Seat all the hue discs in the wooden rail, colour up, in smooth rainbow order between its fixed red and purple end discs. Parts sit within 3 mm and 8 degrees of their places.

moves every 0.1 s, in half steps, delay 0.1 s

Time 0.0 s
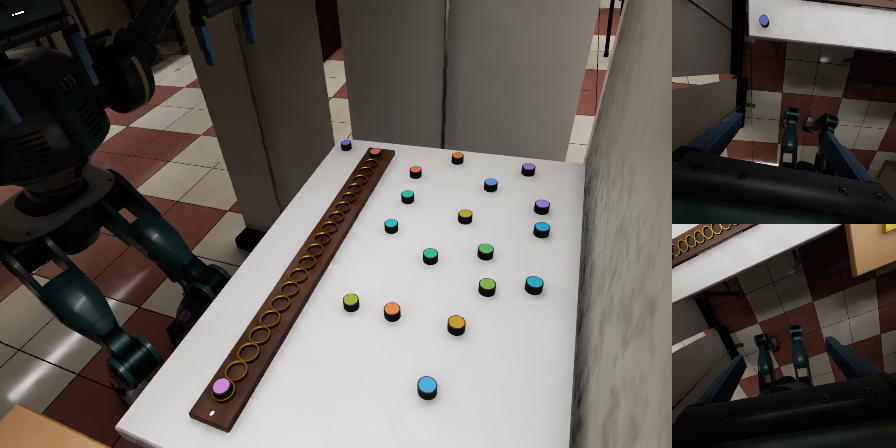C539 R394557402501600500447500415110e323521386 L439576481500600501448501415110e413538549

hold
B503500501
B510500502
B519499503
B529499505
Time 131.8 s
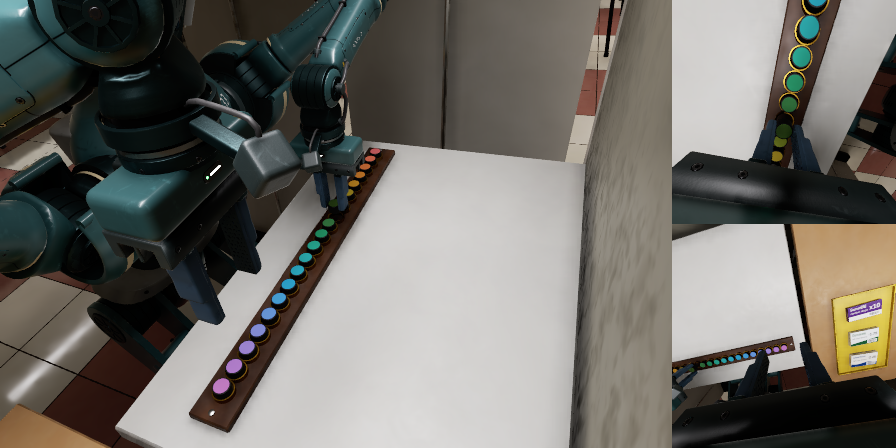C539 R470566312501600500460500409044e400540306 L483625412499600500408499540022e511548479

hold
L500506500
L500512500
L500516500
L501516498
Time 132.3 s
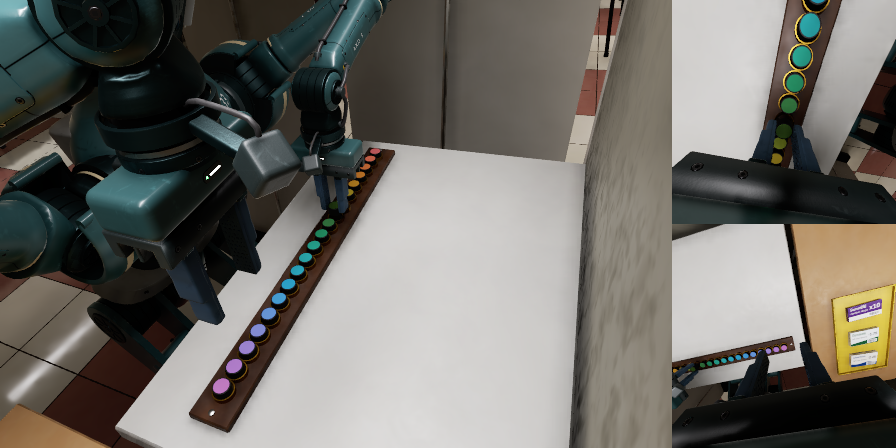C539 R470566312501600500460500409044e400540306 L483626412499600500409499540022e511549478

L500516500e500498493
L500512500
L500508500
hold
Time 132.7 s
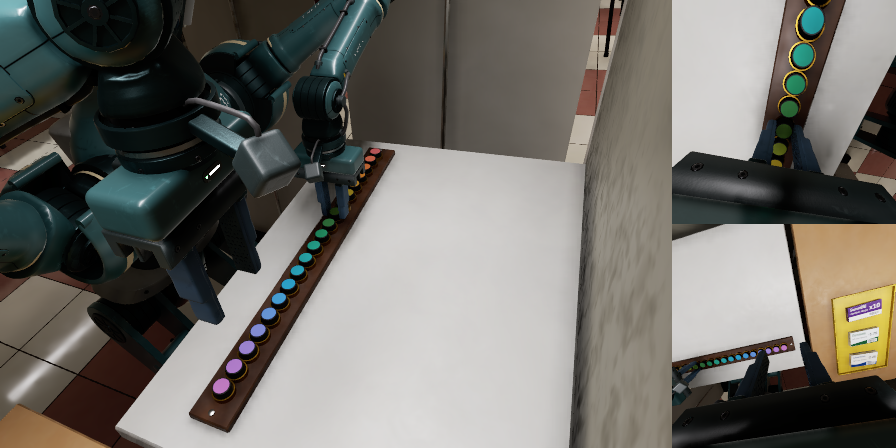C539 R470566312501600500460500409044e400539306 L483629412499600500409499540022e512549477

hold
L500500500501500498510
hold
hold
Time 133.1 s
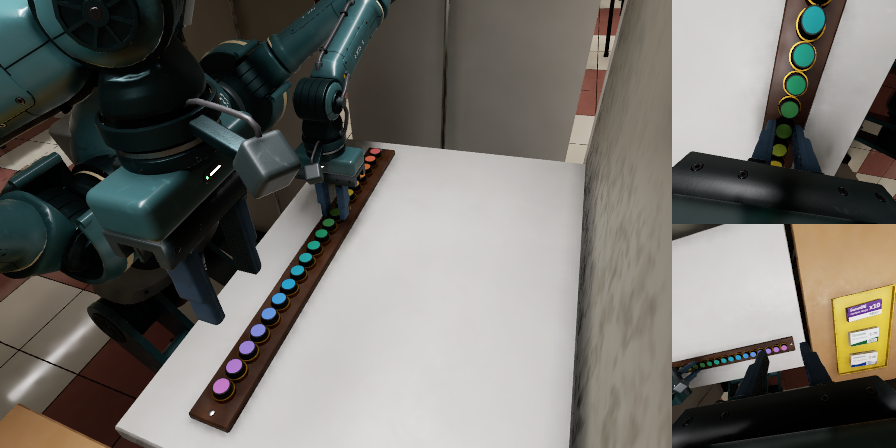C539 R470566313501600500460500409044e400539306 L483629412500600500409500541032e512549477

hold
L500492500500500500512
L500478500
L500458500
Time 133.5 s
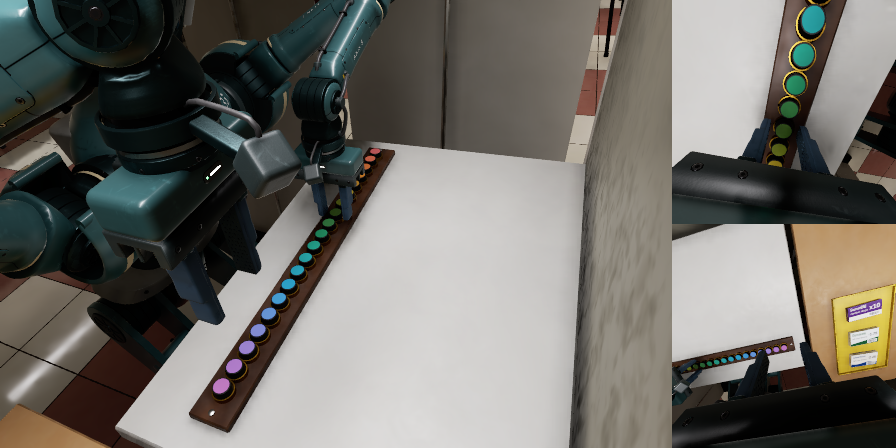C539 R470566312501600500460500409044e400539306 L483628412500600501409500541044e511548478

L500436500
L499420502
L500410500e476470523
L499416502e475470520
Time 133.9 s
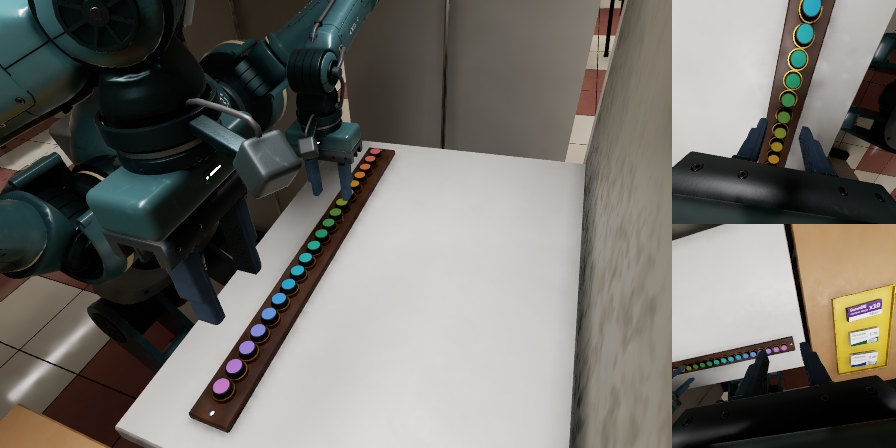C539 R470566312501600500460500409044e400539306 L483613412500600500409500540044e507543482

L497432501e482478512
L500456500e490488508
L500480500
hold
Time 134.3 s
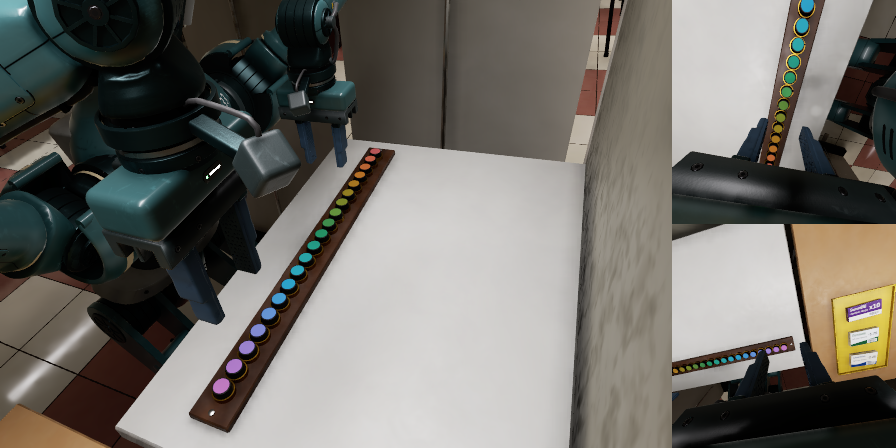C539 R470566312501600500460500409044e400540306 L483600412500600500408500540044e504540484

hold
hold
hold
hold
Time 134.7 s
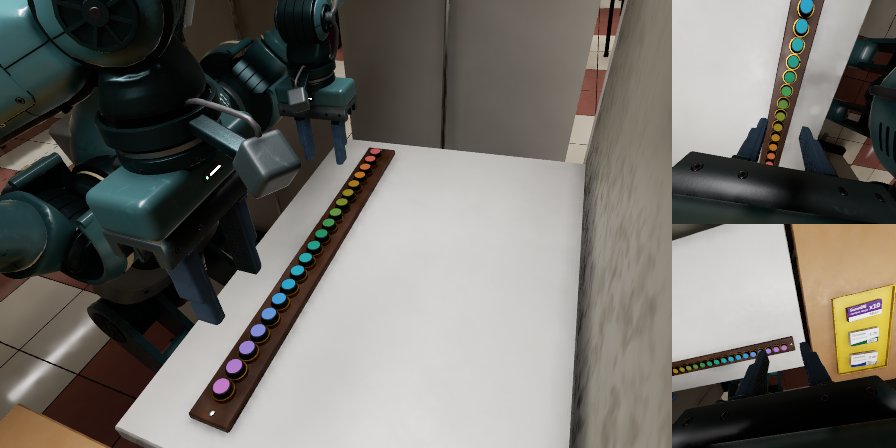C539 R470566312501600500460500409044e400540306 L483600412500600500408500540044e504540484

hold
hold
hold
hold
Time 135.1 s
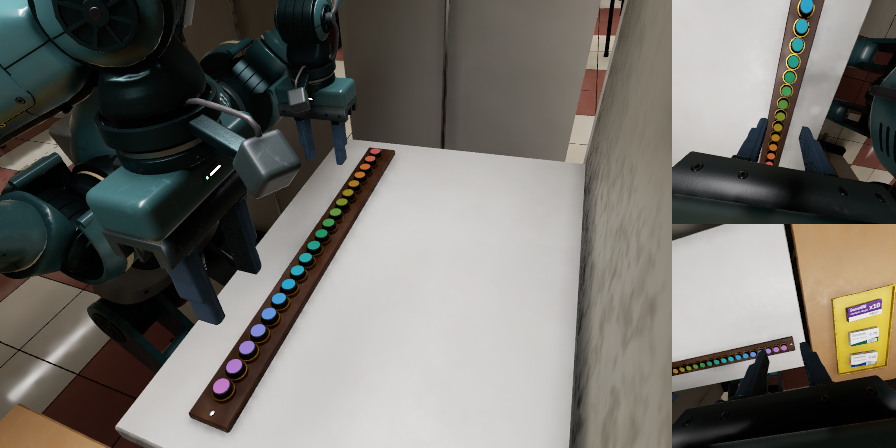C539 R470566312501600500460500409044e400540306 L483600412500600500408500540044e504540484

done
